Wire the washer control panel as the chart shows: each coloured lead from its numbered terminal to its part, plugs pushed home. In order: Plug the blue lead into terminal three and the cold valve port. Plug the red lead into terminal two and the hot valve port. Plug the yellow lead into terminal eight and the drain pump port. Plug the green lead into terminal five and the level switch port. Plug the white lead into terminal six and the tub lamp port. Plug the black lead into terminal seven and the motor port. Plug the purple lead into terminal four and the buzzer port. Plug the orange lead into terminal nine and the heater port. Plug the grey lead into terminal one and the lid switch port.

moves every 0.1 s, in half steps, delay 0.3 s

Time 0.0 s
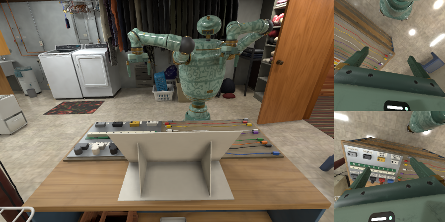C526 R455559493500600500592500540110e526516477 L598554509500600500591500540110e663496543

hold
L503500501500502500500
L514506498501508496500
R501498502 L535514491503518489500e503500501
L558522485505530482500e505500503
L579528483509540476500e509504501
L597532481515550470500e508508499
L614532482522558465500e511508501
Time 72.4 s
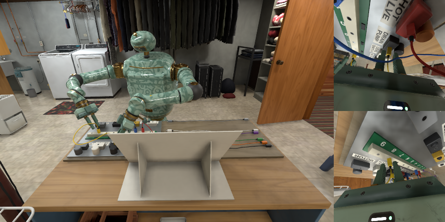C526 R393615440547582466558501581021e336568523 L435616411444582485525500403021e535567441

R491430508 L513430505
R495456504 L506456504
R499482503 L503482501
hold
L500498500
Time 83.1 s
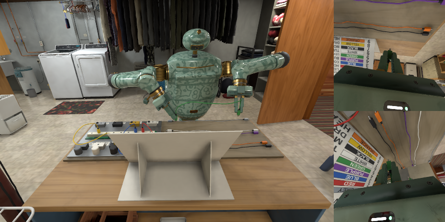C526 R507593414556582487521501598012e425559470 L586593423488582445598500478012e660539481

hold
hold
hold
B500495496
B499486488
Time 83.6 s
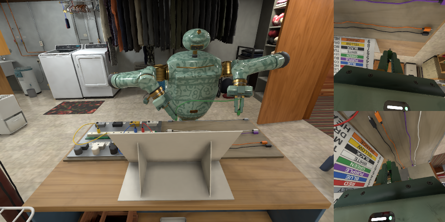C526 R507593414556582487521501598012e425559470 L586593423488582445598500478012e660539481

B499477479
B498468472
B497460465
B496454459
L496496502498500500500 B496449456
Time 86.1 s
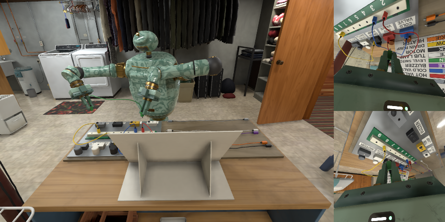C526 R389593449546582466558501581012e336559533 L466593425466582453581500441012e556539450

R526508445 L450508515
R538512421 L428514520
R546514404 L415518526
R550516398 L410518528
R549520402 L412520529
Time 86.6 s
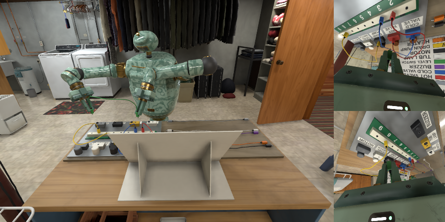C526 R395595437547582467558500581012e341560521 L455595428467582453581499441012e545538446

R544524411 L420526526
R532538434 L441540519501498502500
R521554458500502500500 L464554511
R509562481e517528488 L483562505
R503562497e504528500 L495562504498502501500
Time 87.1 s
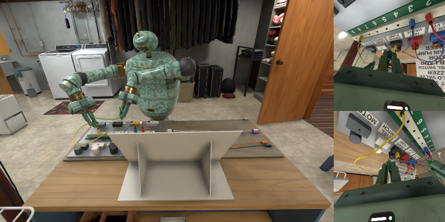C526 R406600414547582467558500582012e355562501 L434601435467582453581500441012e523539444

R501548502e500524504 L501546502
R501528502 L501528502
R501512502 L503514501
R501504502 L503504501
hold
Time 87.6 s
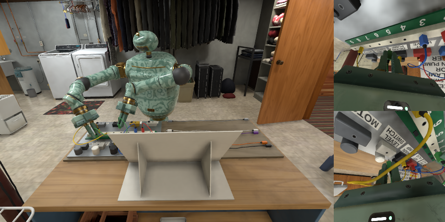C526 R408616410547582467559500581012e361570497 L430616436466582453581500441012e516548442

hold
R500498500
hold
hold
R496502502 L499504503
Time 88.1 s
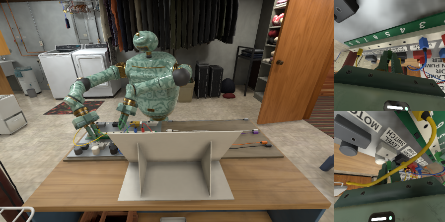C526 R408617410546582467559500581012e361571497 L431618436466582453581500441012e516550442

R494508502 L497508503
R496514502 L499512503
R498514501 L501514502
R500512500 L501514502
R500512500 L500512500
R500512500 L500512500
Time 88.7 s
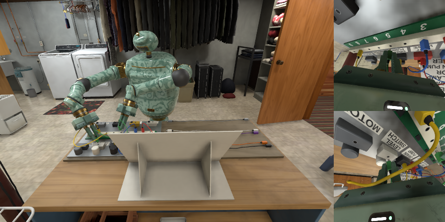C526 R407619410546582467558500581012e361572497 L430620436466582453581500441012e515552442

R500516500 L500516500
R500520500 L500520500
R500522500 L499522498
R500520500
hold
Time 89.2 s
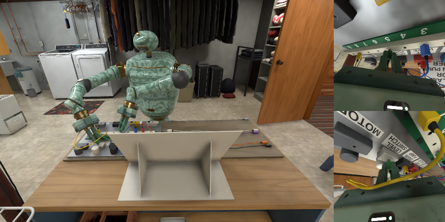C526 R407621410547582466559500581012e361573497 L430622436466581453581500442012e515553442

hold
hold
hold
hold
R500504500 L500504500
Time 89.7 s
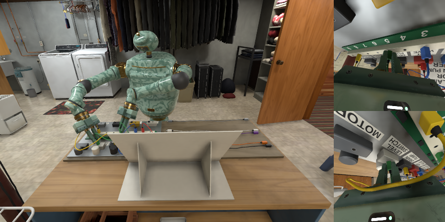C526 R407623410547582466559500581012e361574497 L430623436466581453581500441012e515554442

R500496500 L500498500
L500496500
hold
hold
hold
hold
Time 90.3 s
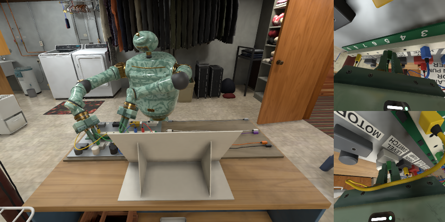C526 R407623410546582467558500581012e361574497 L430623436466582454581500441012e515554442

hold
R501498502 L501498502500500500500
hold
hold
hold
hold
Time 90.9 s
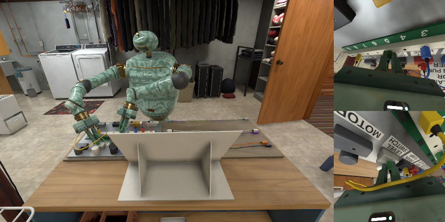C526 R407623410546582467559500581012e361574497 L430623436467582454581500441012e515554442

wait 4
R501498502500500500510 L501498502500500500510
R498498501500500500509 L500498500500500500509
R498498501
hold
R497494503 L502496506
R491482508 L507482512498500501500
R482466514 L513466520
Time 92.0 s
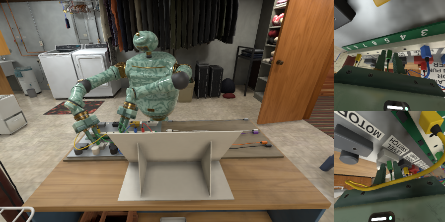C526 R407623410546582467559500581021e361574497 L430623436467582454581500441021e515554442

R473446523 L520448531
R469428524 L522430532
R474412520 L519412529
R482410514500498500500 L514410522
R490426511 L510426513
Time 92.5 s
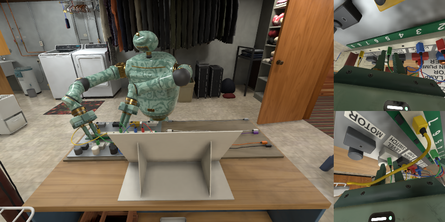C526 R403615413546582466559500581021e357571500 L433616440466582453581500441021e517548442

R494450507 L505450507
R499476503 L502476504
R500494500
hold
hold
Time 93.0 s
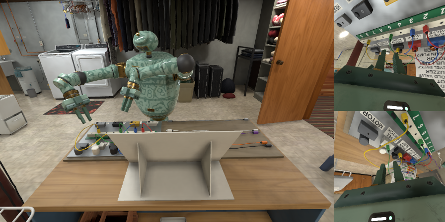C526 R398595417546582467558500581021e353561503 L437596445466582453581500441021e521533446

hold
hold
B499502502
B497509508
B495518515
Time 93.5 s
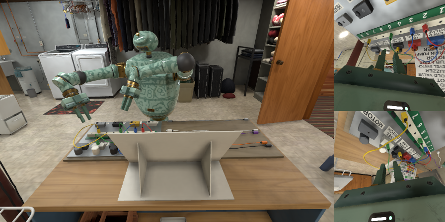C526 R398595416547582467558500581021e353561503 L437595445466582453581500442021e521533446

B492526522
B489533529
B486540535
B484545539
B483549543
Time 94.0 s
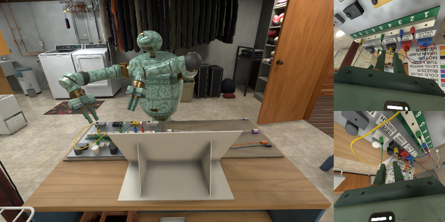C526 R415595412548582469553500585021e369561495 L452596443469582451584500446021e541533449

B482552546
B482553546
B482553545
B482551544
R498498502 B483548541
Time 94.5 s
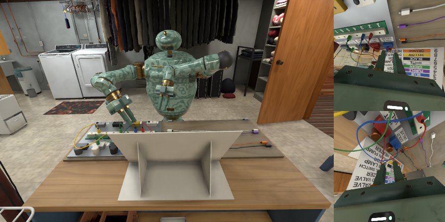C526 R468595406553582478539500592021e411561480 L500596443477582447592500460021e587533464

B486542537
B488536532
B490529525
B493522518
B496513511
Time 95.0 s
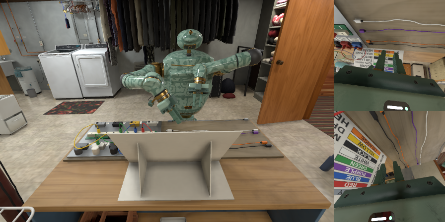C526 R520595409555582486524500597021e450561473 L546595450486582444597500475021e627533483

hold
hold
hold
hold
R496502508500500508500 L512502500504506494500
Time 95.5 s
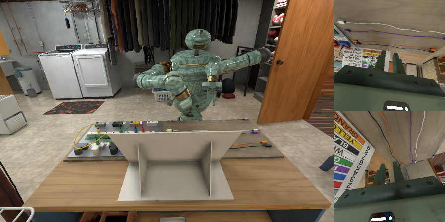C526 R535595411556582489520500598021e459561472 L559596453488582444598500480021e636533489

R486506516502498518500 L522506498512512486500
R476512526504498530500 L540512495520520474500
R468518536505498542500 L556516493528528464500
R459520543505496550500 L568520491533534458500
R455522545507496556503 L572522491537538454500
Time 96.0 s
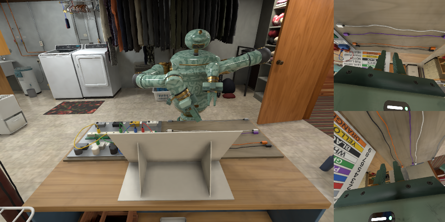C526 R534596413551585489519501598021e459559472 L561596453490585448597496475021e637534489

R455522545507496556500 L572522489537538452500
R457522545507496556500 L570522489535538454500
R455522547507496556500 L572522491537538452500
R453522549507496558500 L576522489537538450500
R453522547507496558500 L574522489535538450500
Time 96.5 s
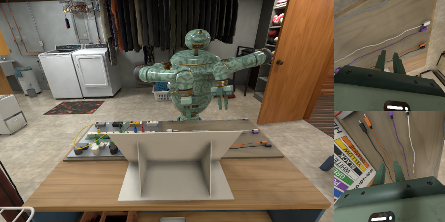C526 R523601424508600496515503599024e463550471 L579602450514596476577474441021e639535489

R455522547507496558500 L574522489535538452500
R457522547507496556500 L574522489535538452500
R457522547507496554503 L572522489535538452500
R457526545507496552500 L568526489533536454500
R461534542507498550500 L564532489531534458500e488546488
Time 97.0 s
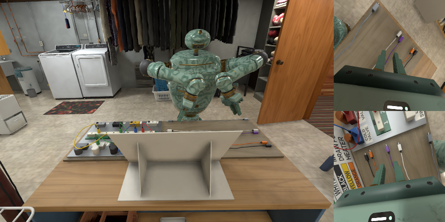C526 R509609438451587501509503600024e477540469 L602609447554584497532477408021e630540484

R472548532506498538500 L548548493522526468500
R484560520504498524500 L532560494512518478500
R492554510502500512500 L514552496506510488500
R498538504 L502538500
R500520502 L500520502
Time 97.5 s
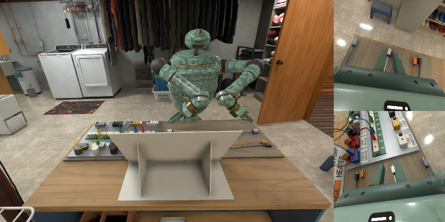C526 R500619448420560504505500600027e491545467 L618620444580560498499498400021e626553481

L500506502498500500500
R500500502
hold
hold
L498508498500502500492
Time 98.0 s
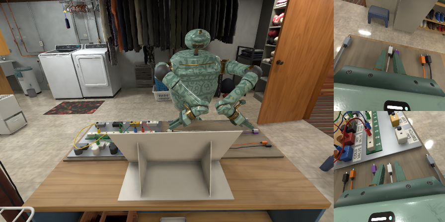C526 R499626449418557504505500600027e493549466 L619627444582558497496500400021e626557481

L496518494
L496522496
L500520500
L500514502
L500508500
